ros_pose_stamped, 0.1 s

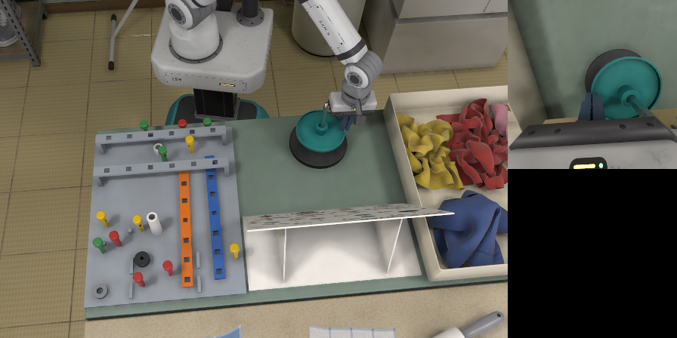R 341 460 79, 0 -3 -100, 22 -97 3, 1. Camera 1157 313 1208, -50 -6 -87, -13 99 1
pose: {position: {x: 0.3407, y: 0.4602, z: 0.0786}, orientation: {x: 0.994, y: 0.113, z: 0.001, w: 0.014}}
gripper: {position: 0.0014}

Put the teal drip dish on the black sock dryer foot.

pose: {position: {x: 0.3408, y: 0.4603, z: 0.0474}, orientation: {x: 0.994, y: 0.113, z: 0.001, w: 0.014}}
gripper: {position: 0.0000}
